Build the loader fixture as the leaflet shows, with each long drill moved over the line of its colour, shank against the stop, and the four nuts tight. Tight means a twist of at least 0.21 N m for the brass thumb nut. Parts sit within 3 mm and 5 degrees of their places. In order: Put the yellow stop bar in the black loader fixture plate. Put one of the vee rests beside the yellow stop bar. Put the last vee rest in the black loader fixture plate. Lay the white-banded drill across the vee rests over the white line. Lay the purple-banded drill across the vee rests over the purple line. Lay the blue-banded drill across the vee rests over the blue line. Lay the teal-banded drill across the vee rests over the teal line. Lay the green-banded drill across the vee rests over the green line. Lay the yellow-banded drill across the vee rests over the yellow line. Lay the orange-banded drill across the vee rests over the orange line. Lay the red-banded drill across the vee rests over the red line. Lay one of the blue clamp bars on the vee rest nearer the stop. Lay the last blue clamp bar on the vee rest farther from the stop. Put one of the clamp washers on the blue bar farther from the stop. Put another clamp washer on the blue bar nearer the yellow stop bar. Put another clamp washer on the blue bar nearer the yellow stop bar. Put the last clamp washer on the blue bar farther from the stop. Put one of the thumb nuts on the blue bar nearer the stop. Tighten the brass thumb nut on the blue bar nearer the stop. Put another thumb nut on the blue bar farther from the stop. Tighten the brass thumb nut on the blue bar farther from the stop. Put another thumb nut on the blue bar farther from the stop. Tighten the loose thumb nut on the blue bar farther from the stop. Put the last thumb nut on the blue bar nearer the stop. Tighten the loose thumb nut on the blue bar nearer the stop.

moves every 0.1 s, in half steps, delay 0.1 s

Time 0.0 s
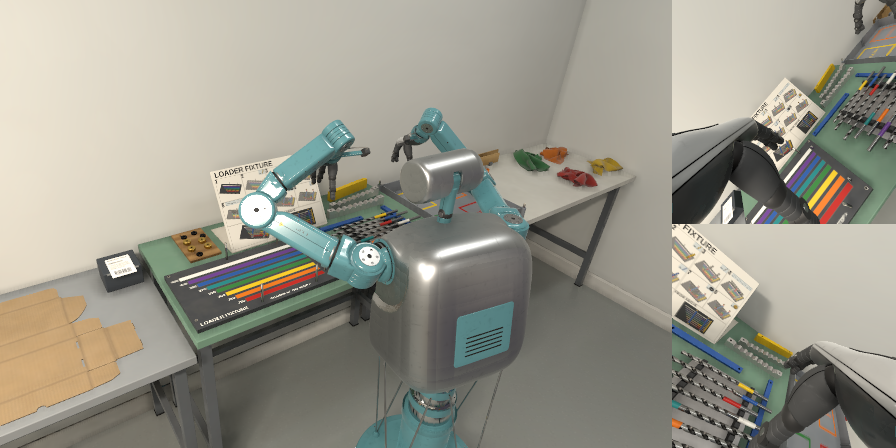C530 R567663651500600500459500591096t515488623i521606624m504606625e630664625 L497650570500600500541500409096t515512623i521394624m504394625e456644518

hold
R502492499 L502492499
R500476497e498480494 L502478496e505480496
R500460497e495466488 L502462496e506466495
R502452496e495460485 L500454497e508458493
R502458499e494466487 L500458500e506462495
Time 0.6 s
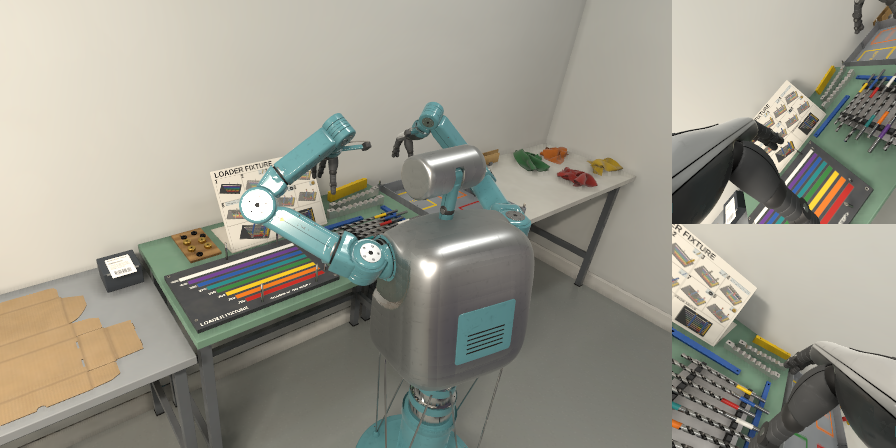C530 R567657650500600500459500591096t515488623i521606624m504606625e629660624 L497644570500600500540500409096t515512623i521394624m504394625e456640517

R498472504e495474488 L498470504e503470495
R497490505 L497486505e500484497
hold
hold
hold
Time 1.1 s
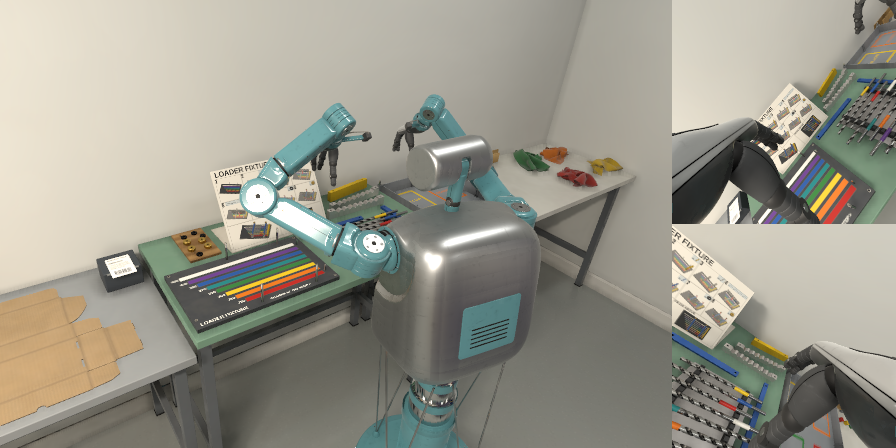C530 R567652650500600500459500591096t515488623i521606624m504606625e629654621 L497640570500600500540500409096t515512623i521394624m504394625e457634516

hold
hold
hold
Re518480500
Re536464498
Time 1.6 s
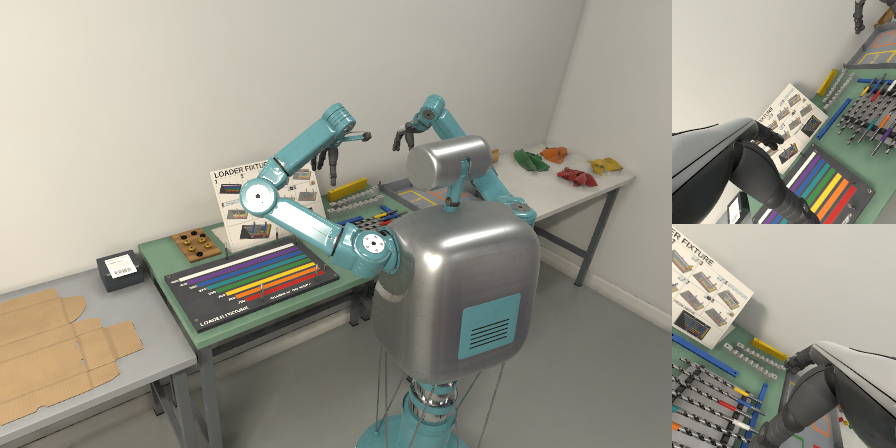C530 R567652651500600500459500591096t515488623i521606624m504606625e629654621 L497639570500600500541500409096t515512623i521394624m504394625e457634516

Re541456496
Re537458494
Re530456492
Re525462492
hold
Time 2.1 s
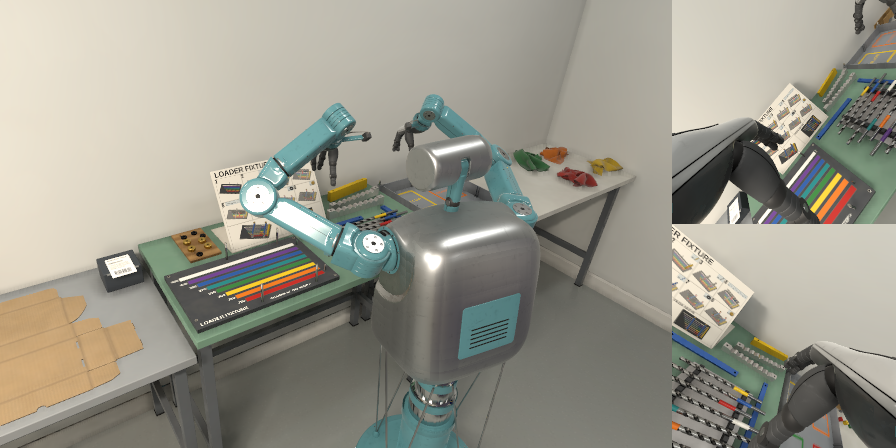C530 R567652651500600500459500591096t515488623i521606624m504606625e637644620 L497639570500600500541500409096t515512623i521394624m504394625e457634516

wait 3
R500500500
hold
hold
Ri501500500m501500500
Ri502500500
Rm502500500
hold
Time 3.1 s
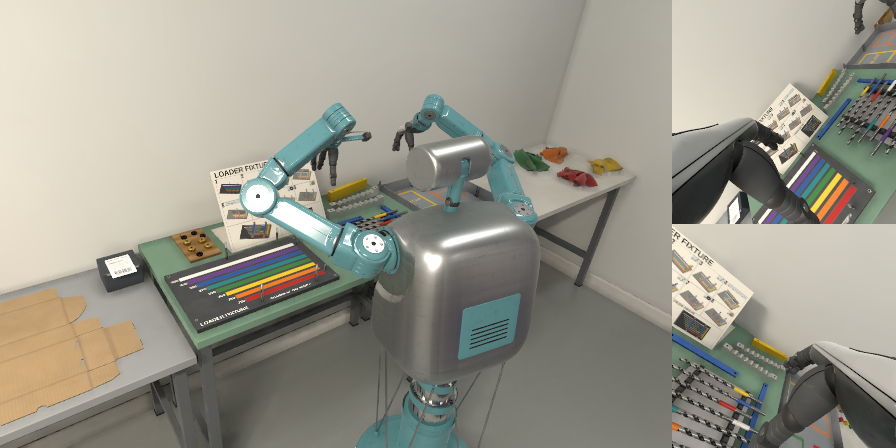C530 R567652651500600500459500591096t515488623i522605624m505606625e639642620 L497639570500600500541500409096t515512623i521394624m504394625e457634516

Ri501500500
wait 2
L478522493500512500500e484520463
L454544484500522500500
L437558476500530500500
L431562472500534500500
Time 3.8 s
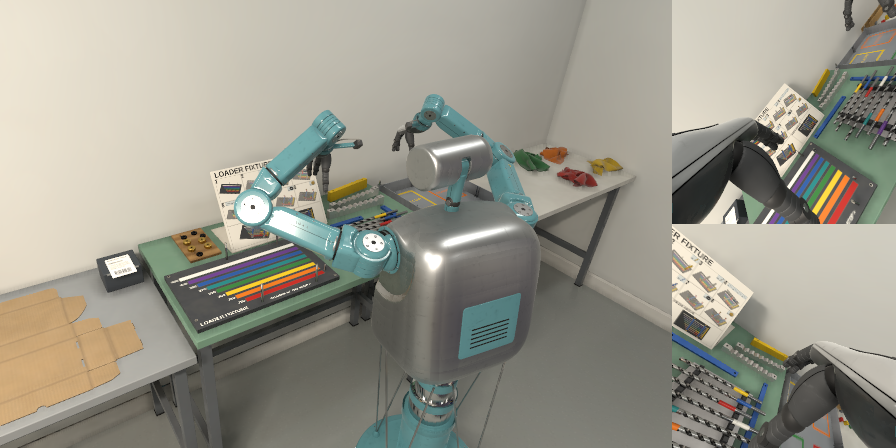C530 R567652651500600500459500591096t515488623i524605624m506606625e639642620 L491645568500600500531500405096t515512623i521394624m504394625e454638510

L430566474500536500500
L430568474500536500500
L428568472500536500500
L428566472500536500500
L428566475501536502500
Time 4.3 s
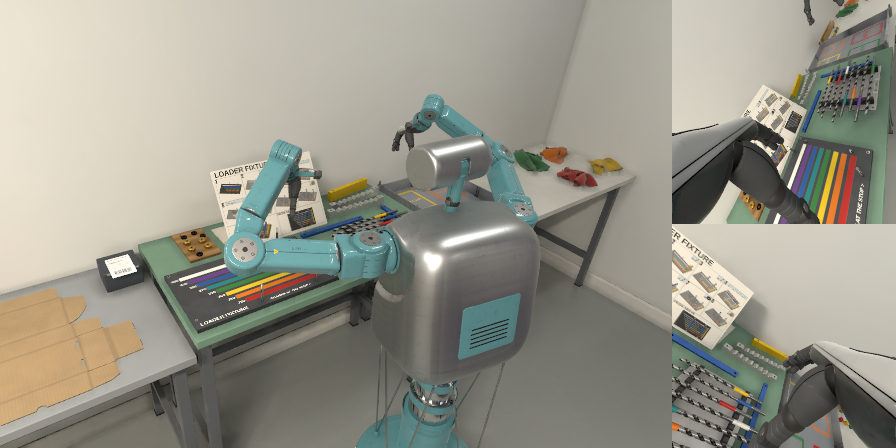C530 R567652651500600500459500591096t515488623i524605624m506606625e639642620 L473663561500600500499500400096t515512623i521394624m504394625e452654483

L428566475501536502500
L434562475500532500500
L441554477500528500500
L453544482500524500500
L464534486500520500500
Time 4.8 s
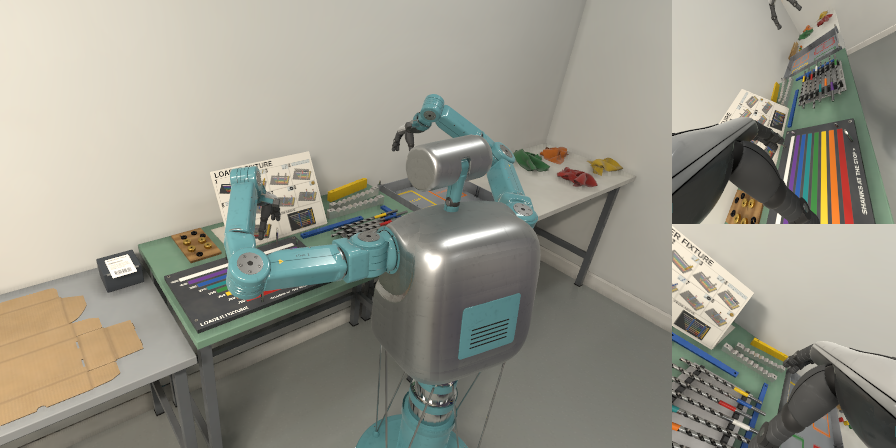C530 R567652651500600500459500591096t515488623i524605624m506606625e639642620 L456678555501600500471501404096t515512623i521394624m504394625e456656468

L479520491
L492508497500504503500
hold
hold
hold
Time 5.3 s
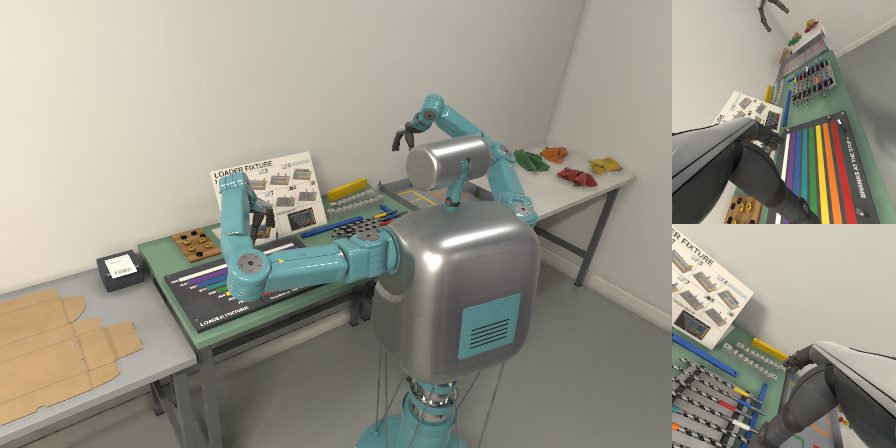C530 R567652651500600500459500591096t515488623i524605624m506606625e639642620 L452682554500600500464500407096t515512623i521394624m504394625e457656467

B506503503
B515510507
B526517512
B535523517
B543528521
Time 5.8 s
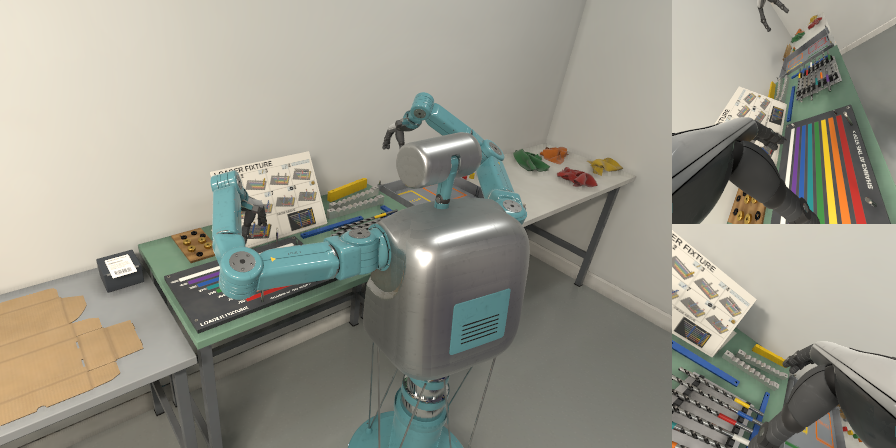C530 R556652655500600500457500590096t515488623i524605624m506606625e631642624 L443682555499600500466500406096t515512623i521394624m504394625e451656468

B549531523
B552533525
B553535526
L500500500 B552534525
B549532523
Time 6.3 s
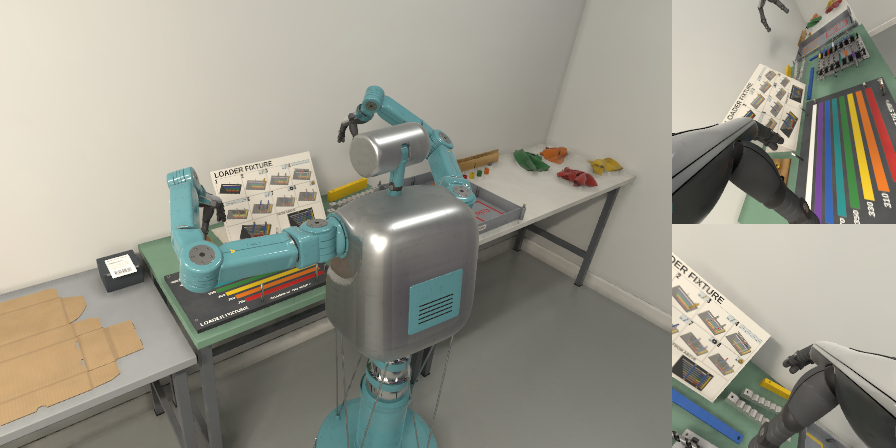C530 R514652669500600500449500586096t515488623i524605624m506606625e593642644 L411682559500600500475500403096t515512623i521394624m504394625e429656473

B543528521
B536523517
B527517513
B517511508
L504498499500500500500
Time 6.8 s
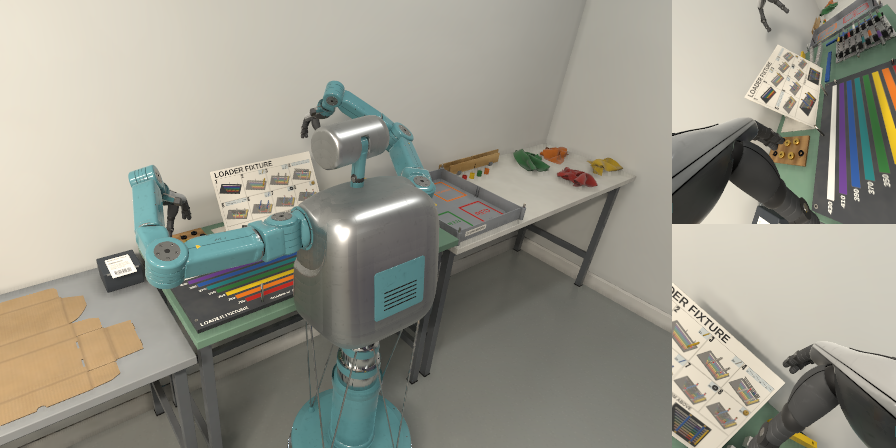C530 R483652676500600500443500582096t515488623i524605624m506606625e561642658 L387682560500600500482500402096t515512623i521394624m504394625e409656475

hold
hold
hold
hold
hold
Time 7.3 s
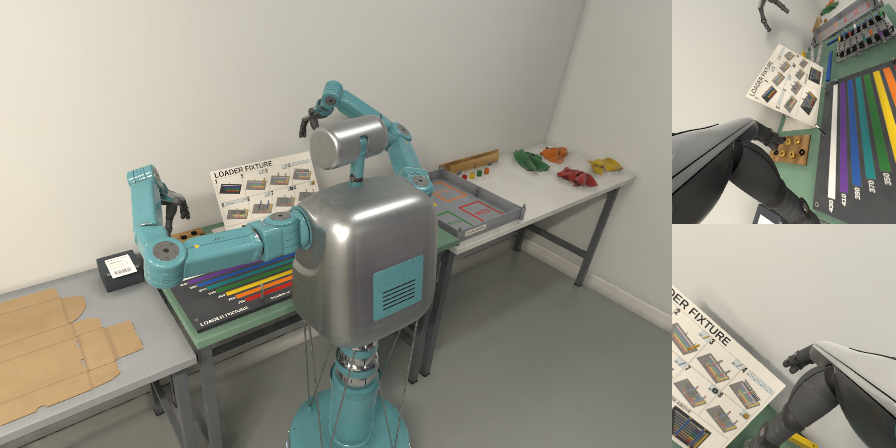C530 R482652676500600500443500582096t515488623i524605624m506606625e559642659 L387682560500600500482500402096t515512623i521394624m504394625e408656475

hold
R521500527504498502500t500502501i500496501m500497500
R540500558508496506500t500507501i500493501m500492500
R558502582509494508500t500512501i500493501m500488500
R564500590511492509500t500513501i500492500m500488500
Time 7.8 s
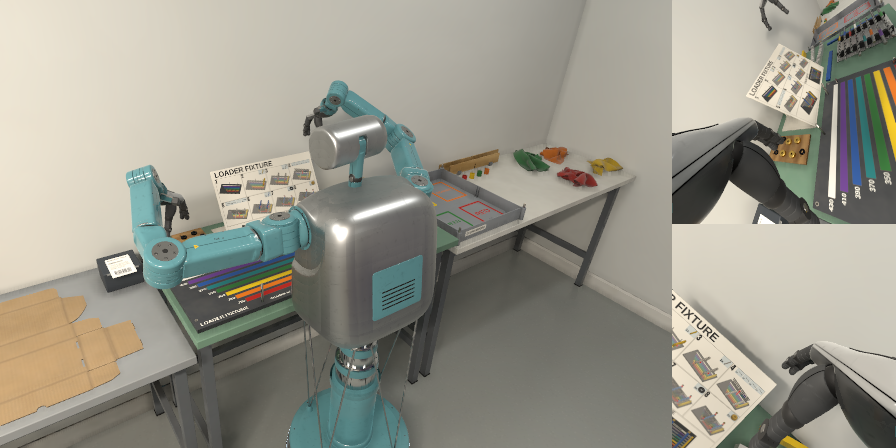C530 R487652684497600503442496581094t515491624i524600625m506601625e563643660 L387682560500600500482500402096t515512623i521394624m504394625e408656475

R567500593512492508500t500510501i500490500m500488500
R567500593513494509500t500505499i500489500m500489500
R565502594512494511500t500503498i500489500m500488500e560518496
R567502593512492511500t500507499i500489500m500489500
R567502593513492509500t500510500i500489500m500488500
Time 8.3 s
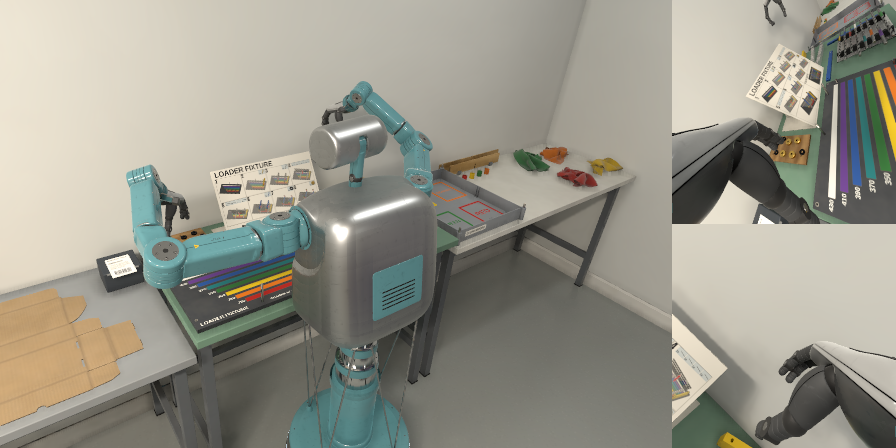C530 R504652709488598513437482576064t515505625i524585626m506582625e579649661 L387682560500600500482500402096t515512623i521394624m504394625e408656475

R566510591512494508500t500511500i500488500m500489500
R560532585511496509500t500511500i500488500m500493500
R550558573509496508500t500510500i500494500m500495500
R536584551507496505500t500510500i500495500m500496500
R522602531504498505500t500503499i500497499m500497499
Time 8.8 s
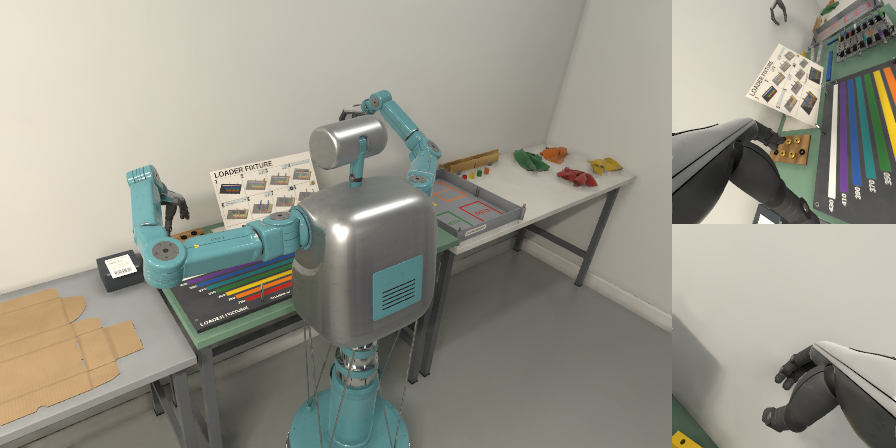C530 R519661730480596521435471570034t515520625i524569626m506570625e588656659 L387682560500600500482500402096t515512623i521394624m504394625e408656475

R514612519503498503500t501515496i499489497m500490497
R512614516503498503500t500503500i500499500m500499500e531542487
R510614515t500509498i500497499m500497499e525534489
R510614515501500502500t502519494i499492498m500492497e516540488
R510614515501498502500t500499500i500501500m500501500e508542491
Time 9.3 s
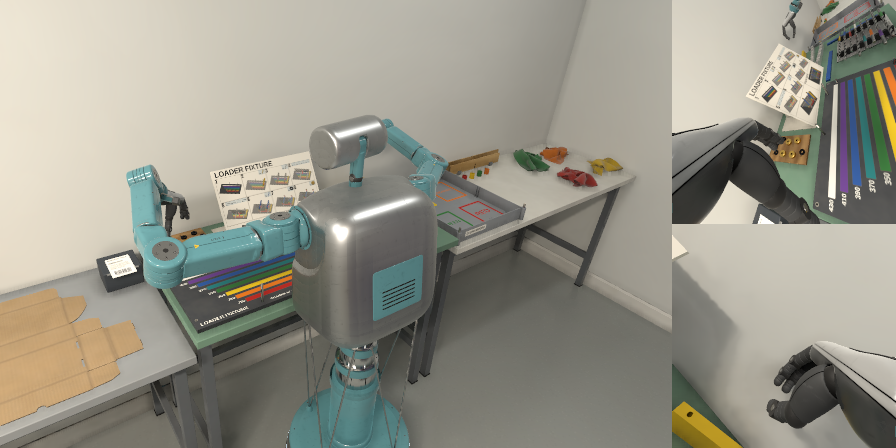C530 R523690736478595523435468569017t516531623i523563624m506564624e596667657 L387682560500600500482500402096t515512623i521394624m504394625e408656475

R510612515t499492503i501505502m500505502e503538492
R512604514501500502500
R508596512501500502500
R506576510
R507558508503500500500
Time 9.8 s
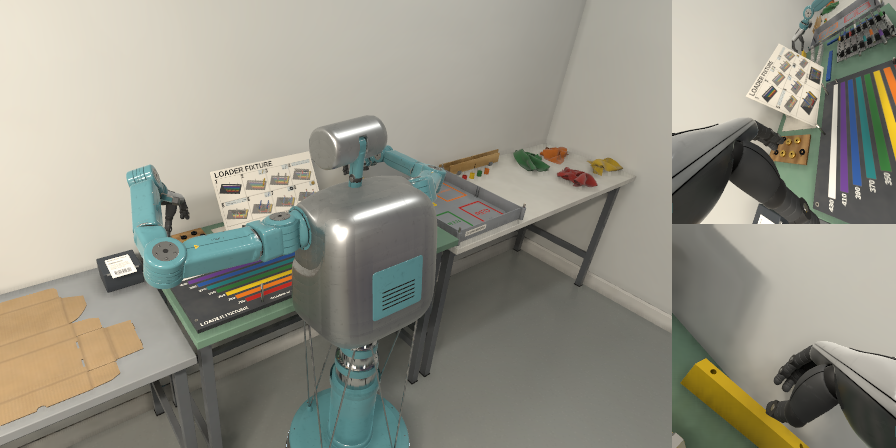C530 R525717739476594524434466568024t515527625i524566626m506567625e596677655 L387682560500600500482500402096t515512623i521394624m504394625e407657475

R504532505
hold
R500500500
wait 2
R497506503
R492512507498500501500
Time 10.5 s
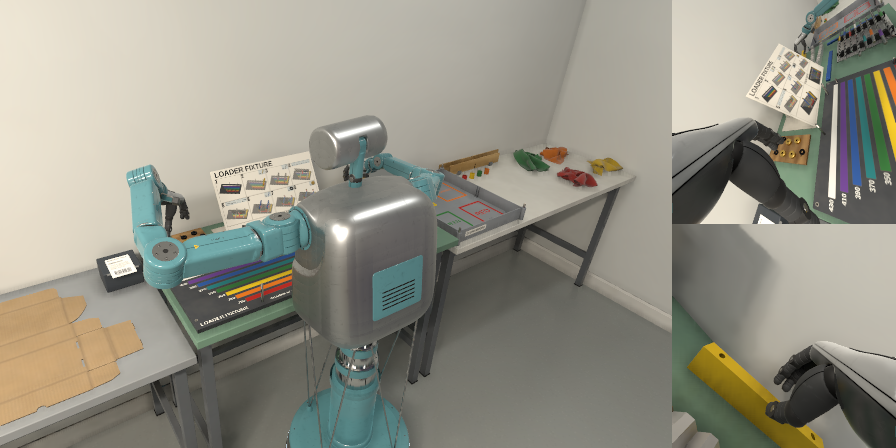C530 R526723740476594525434466567025t515526625i524566626m506567625e595681654 L387682560500600500482500402096t515512623i521394624m504394625e407657475

R492520507
R497524503
R500526500
R500526500
R498526501
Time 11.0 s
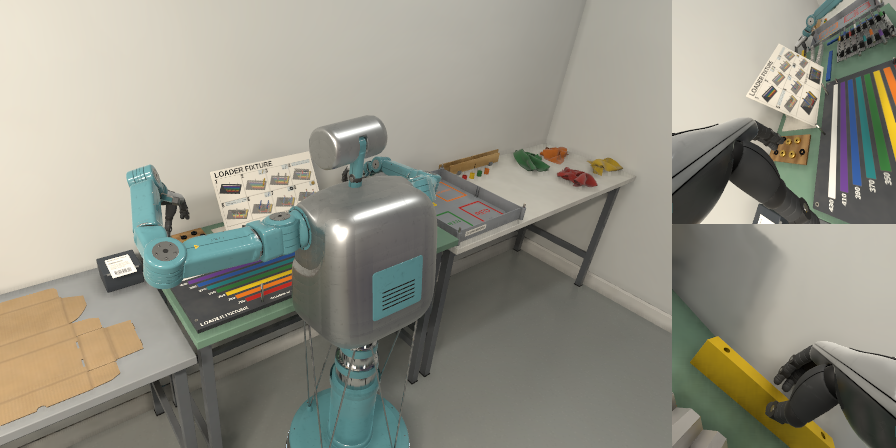C530 R525728741476594524435466567025t515526625i524566626m506567625e592683655 L387682560500600500482500402096t515512623i521394624m504394625e407657475

R500524500
R500514500
R500504500
hold
Rt500505500i500496500m500497500
Rt500507500i500494500m500495500
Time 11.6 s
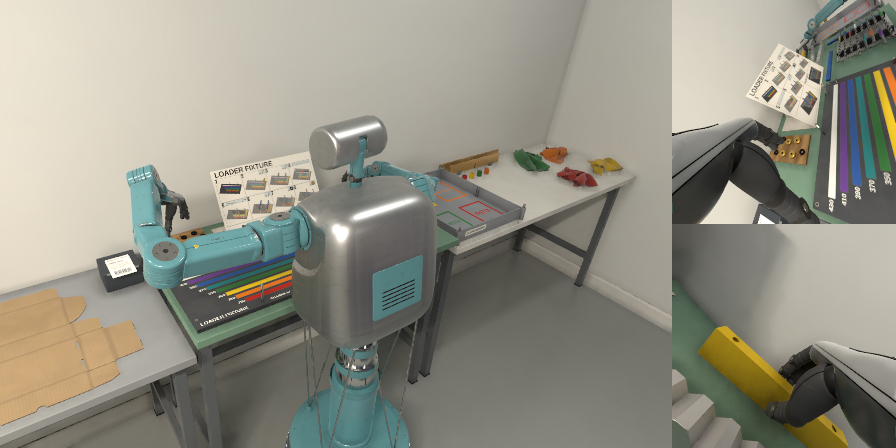C530 R525732741476594524435466567025t515526625i524566626m506567625e591685654 L387682560500600500482500402096t515512623i521394624m504394625e407657475

Ri500493500
Rt500502499i499497499m500500499
Rt501509497i499495498m500497498
Rt502517494i498491497m500493497
Rt502522492i498488496m500490496
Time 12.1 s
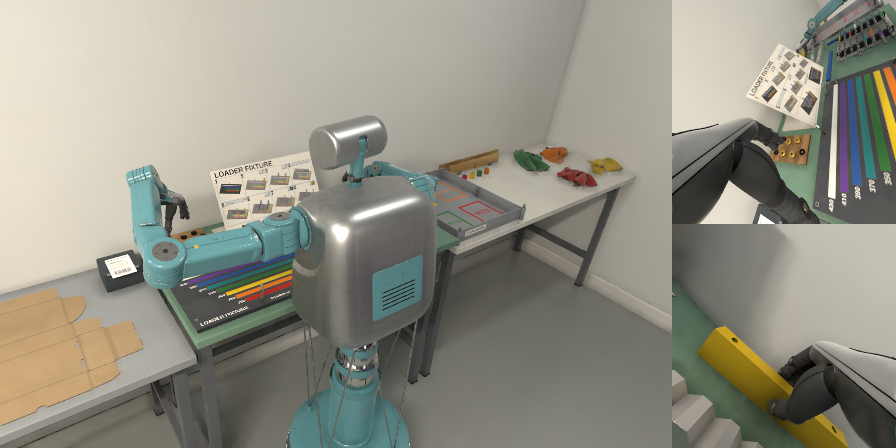C530 R525732741476594524435466567018t515530625i524563626m506564625e591685654 L387682560500600500482500402096t515512623i521394624m504394625e407657475

hold
hold
R505478496t502520493
R509452489
R507420483500496500500
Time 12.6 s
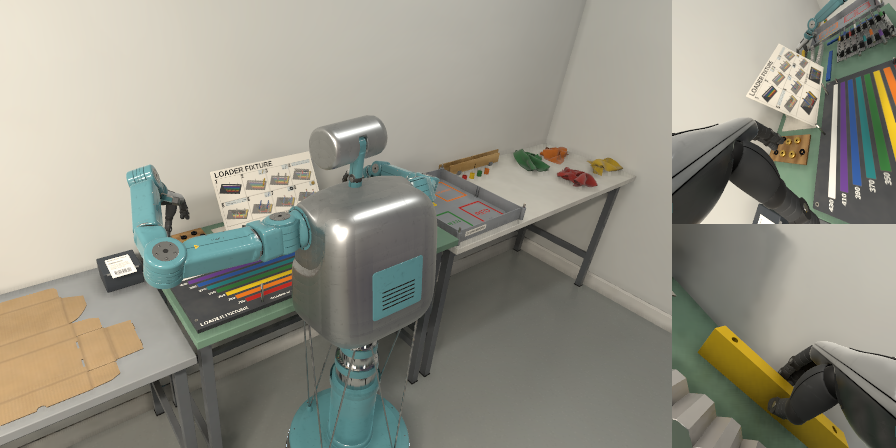C530 R525731741476594524435466568016t515532624i524562626m507563624e592685654 L387682560500600500482500402096t515512623i521394624m504394625e407657475

R501408473500494500500
R493428443499486498500e546462489
R490466409499478498500e558472479
R488490391499472498500e562482470
R487498387497470497500e553484473
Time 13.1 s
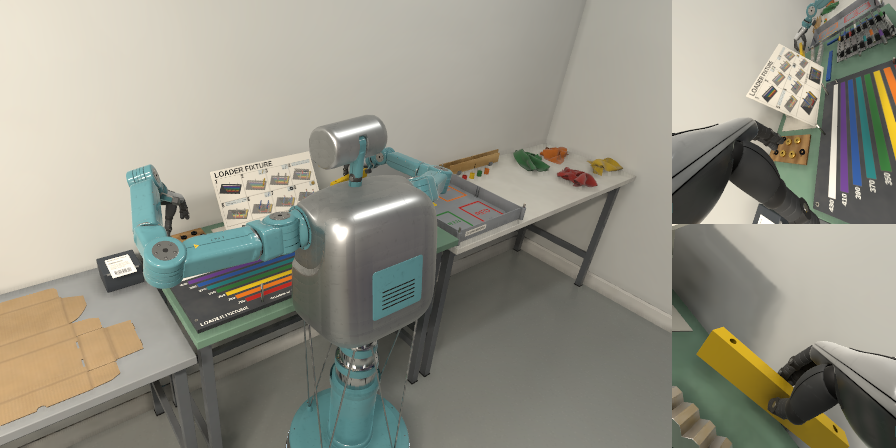C530 R525714729475594522428467561015t515532624i524562625m507563624e604676652 L387682560500600500482500402096t515512623i521394624m504394625e408656475

R487498387497470497500e547478475
R486500386496470498500
R487500387496472498500
R487498387497472497500
R487498387499470498500
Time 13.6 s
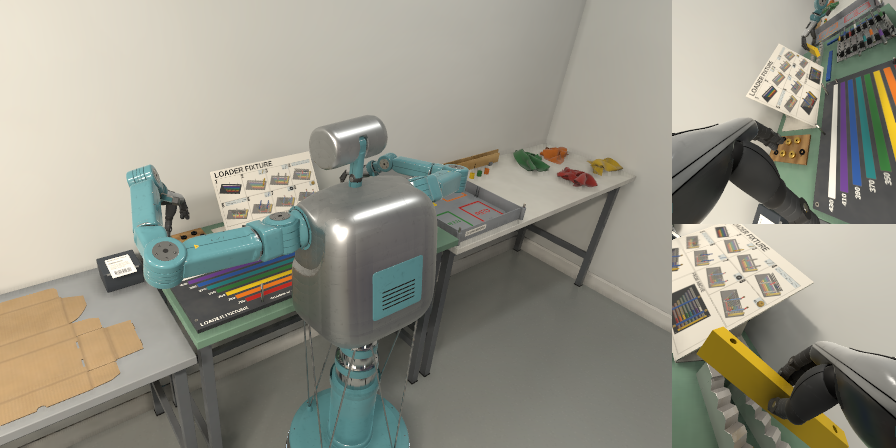C530 R521714699473595514414469541015t515532624i524562625m507563624e616671645 L387682560500600500482500402096t515512623i521394624m504394625e408657475

R484500387499470498500
R483500388497470497500
R478500389497470497500
R471498390497468497500
R465498393497466497500
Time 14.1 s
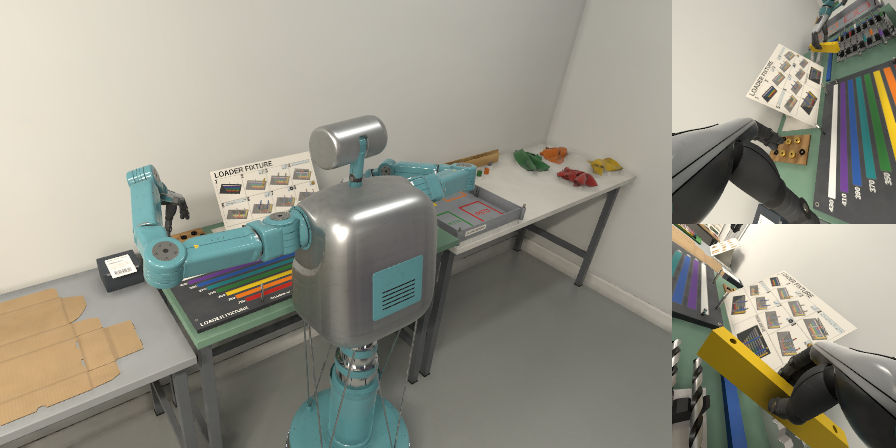C530 R517714670472596506406472518015t515532624i524562625m507563624e621668641 L387682560500600500482500402096t515512623i521394624m504394625e408657475

R455498396499462496500
R448498400500462497500
R440498404500462497500
R439500405499462496500e425540541
R437502406500460497500e415538539
